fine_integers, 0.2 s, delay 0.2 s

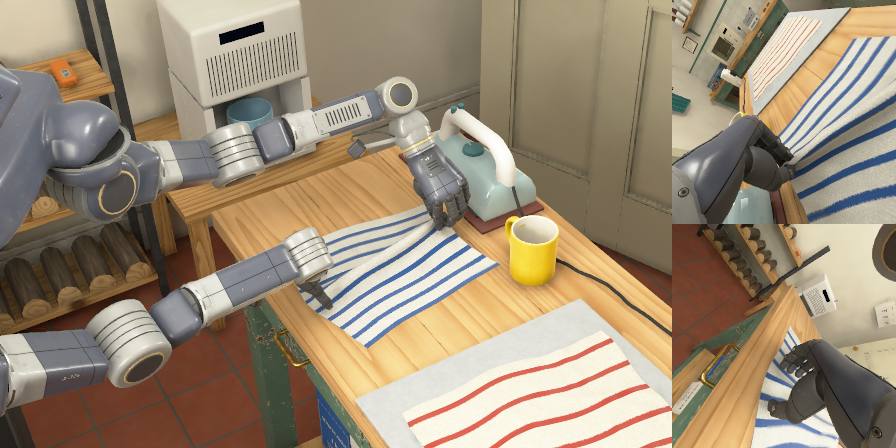R 323 419 18, 24 27 -93, -68 73 4, 50, tips 15 14 124, 21 79 125, 4 80 125, -13 80 122, -27 82 109. L 498 599 56, 14 10 -98, -69 72 -3, 0, tips 15 -31 124, 21 -45 124, 4 -45 125, -12 -47 122, -27 -49 109. Camera 813 -798 1192, -27 74 -62, 95 29 -7
32308,41939,1767,-10202,26060,2435,5016,1481,1423,12447,2063,7913,12545,419,7964,12544,-1267,7982,12165,-2744,8221,10883,49837,59858,5581,-11132,27500,638,0,1492,-3100,12405,2059,-4512,12381,390,-4508,12464,-1241,-4727,12190,-2710,-4893,10944

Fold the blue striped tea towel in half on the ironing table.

32328,41940,1340,-10192,26055,2444,5005,1451,1465,12452,2059,7920,12542,424,7986,12541,-1265,7983,12155,-2735,8228,10879,49826,59864,5575,-11132,27502,636,0,1512,-3403,12347,2042,-4391,12386,396,-4461,12443,-1240,-4798,12189,-2710,-4928,10942
